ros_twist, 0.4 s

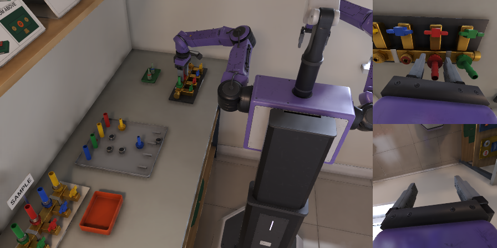R 544 -59 291, 0 0 -100, 0 100 0, 94. L 459 544 75, 0 0 -100, -99 17 0, 46. Base. Camera -910 156 1046, 71 19 -68, 26 -97 -1

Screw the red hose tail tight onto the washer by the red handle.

right_twist: {linear: {x: 0.000, y: 0.000, z: 0.000}, angular: {x: 0.00, y: 0.00, z: 0.00}}
right_gripper: {position: 0.094}
left_twist: {linear: {x: 0.001, y: 0.001, z: 0.000}, angular: {x: 0.00, y: 0.01, z: 2.08}}
left_gripper: {position: 0.046}
cmd_vel: {linear: {x: 0.000, y: 0.000}, angular: {z: 0.000}}
